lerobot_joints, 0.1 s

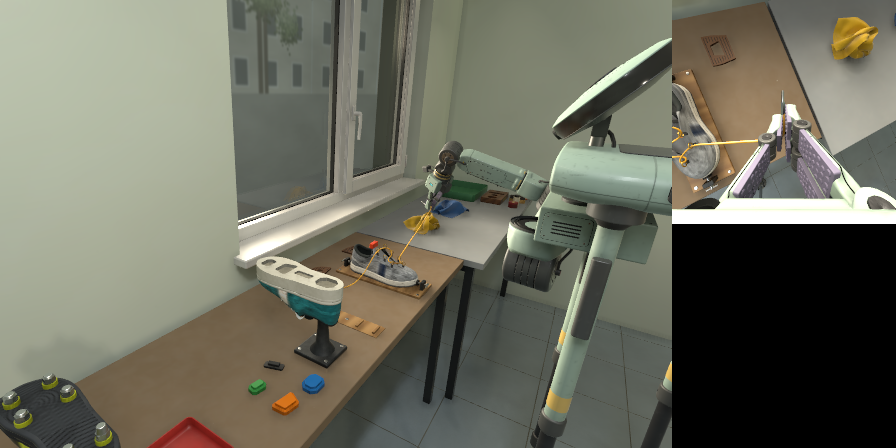R joints 97 102 -71 100 -95 88 26, 645 -416 1016, 33 -32 -89, -39 -90 18, 2. Torso joints 621. Base. Camera 157 1003 1439, 51 -79 -33, -83 -55 3
{"j1.pos": 96.6, "j2.pos": 102.4, "j3.pos": -71.2, "j4.pos": 100.3, "j5.pos": -95.2, "j6.pos": 88.2, "j7.pos": 26.5, "grip.pos": 1, "t1.pos": 620.7, "forward.pos": 0.0, "left.pos": 0.0, "turn_left.pos": 0.0}

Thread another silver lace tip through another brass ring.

{"j1.pos": 96.5, "j2.pos": 101.9, "j3.pos": -72.0, "j4.pos": 105.0, "j5.pos": -94.4, "j6.pos": 87.1, "j7.pos": 9.0, "grip.pos": 0, "t1.pos": 620.7, "forward.pos": 0.0, "left.pos": 0.0, "turn_left.pos": 0.0}
